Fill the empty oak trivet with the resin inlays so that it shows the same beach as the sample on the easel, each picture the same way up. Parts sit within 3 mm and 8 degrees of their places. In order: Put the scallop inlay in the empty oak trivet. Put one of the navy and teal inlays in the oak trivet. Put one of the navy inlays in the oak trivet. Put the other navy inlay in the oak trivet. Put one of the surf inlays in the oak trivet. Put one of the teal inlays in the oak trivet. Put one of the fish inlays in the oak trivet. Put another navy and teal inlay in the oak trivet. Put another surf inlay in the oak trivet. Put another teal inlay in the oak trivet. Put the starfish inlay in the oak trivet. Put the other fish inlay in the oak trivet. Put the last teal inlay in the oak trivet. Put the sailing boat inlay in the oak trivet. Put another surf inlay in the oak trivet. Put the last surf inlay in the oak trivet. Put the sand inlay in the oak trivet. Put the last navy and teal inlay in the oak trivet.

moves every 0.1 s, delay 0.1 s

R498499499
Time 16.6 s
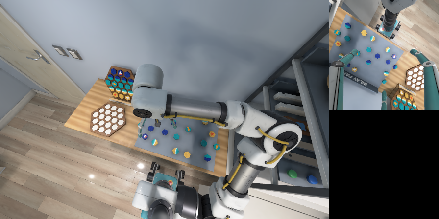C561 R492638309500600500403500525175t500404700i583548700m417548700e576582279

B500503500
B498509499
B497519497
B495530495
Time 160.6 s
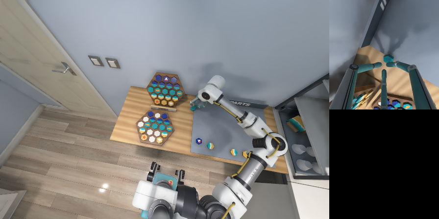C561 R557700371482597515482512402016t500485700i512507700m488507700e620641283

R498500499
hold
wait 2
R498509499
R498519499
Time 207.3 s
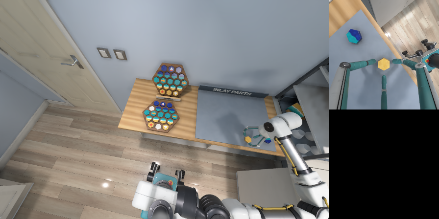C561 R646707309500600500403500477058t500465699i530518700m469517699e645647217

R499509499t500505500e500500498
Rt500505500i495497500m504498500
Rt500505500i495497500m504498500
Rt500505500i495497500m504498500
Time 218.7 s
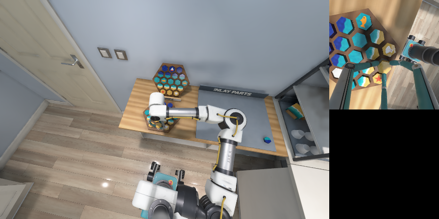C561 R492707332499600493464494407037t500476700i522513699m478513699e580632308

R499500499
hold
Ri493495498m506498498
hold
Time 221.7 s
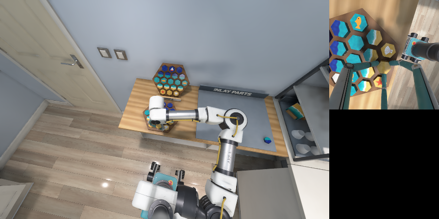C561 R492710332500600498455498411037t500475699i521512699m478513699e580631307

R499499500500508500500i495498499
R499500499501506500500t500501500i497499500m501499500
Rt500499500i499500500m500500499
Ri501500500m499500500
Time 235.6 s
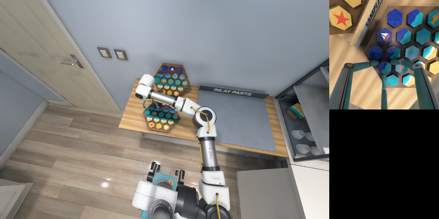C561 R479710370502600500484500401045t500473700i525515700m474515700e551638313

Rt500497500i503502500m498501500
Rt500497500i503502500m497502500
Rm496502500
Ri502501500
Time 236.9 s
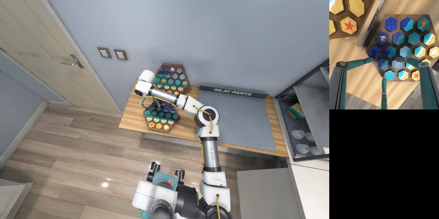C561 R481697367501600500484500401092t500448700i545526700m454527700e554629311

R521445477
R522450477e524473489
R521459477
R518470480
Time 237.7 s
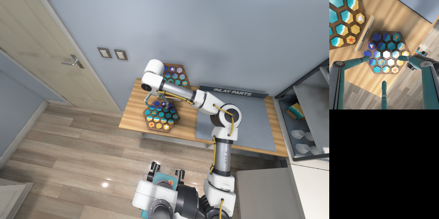C561 R492673356501600500484501401099t500444700i548528700m451528699e567618307

hold
hold
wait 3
R498499500
hold
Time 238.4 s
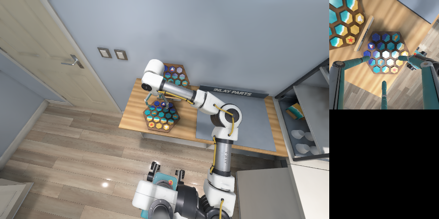C561 R492673356501600500484500401099t500444700i548528700m451528699e567618307

hold
hold
hold
hold
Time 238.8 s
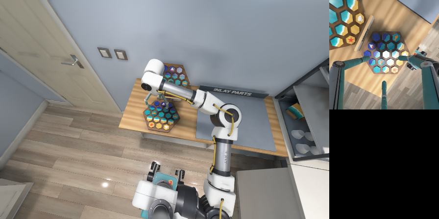C561 R492673357501600500484500401099t500444700i548528700m451528699e567618307

hold
hold
hold
hold
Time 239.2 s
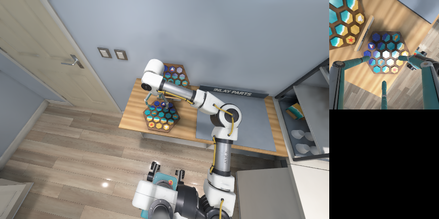C561 R492673356501600500484500401099t500444700i548528700m451528699e567618307

done
